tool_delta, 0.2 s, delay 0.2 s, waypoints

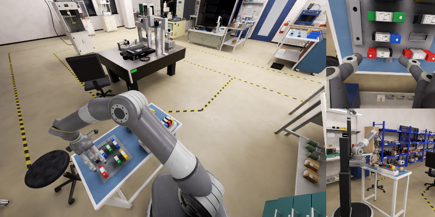R -463 706 290, 0 100 0, 73 0 -69, 82, tips 0 -53 176, 30 125 157, 0 52 178, -30 125 157. Base. Camera 808, 0 72 70, 100 0 0

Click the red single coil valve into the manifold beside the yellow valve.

R488501514501500501501t500500500i500500500m500500500r500501500 B500500500
